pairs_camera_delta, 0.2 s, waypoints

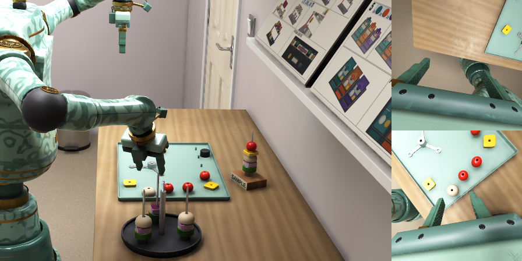R -121 99 1680, 10 70 71, 94 16 -30, 54. L -252 -290 2154, -5 94 34, 12 34 -93, 110. Base. Camera 771, 5 -94 -34

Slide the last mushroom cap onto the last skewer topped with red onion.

R: position x=-2 y=+36 z=+47 rotation rx=-0.1 ry=+1.9 rz=+0.7 | L: position x=+0 y=+0 z=+0 | base forward=+0 left=+0 turn_left=-0.1
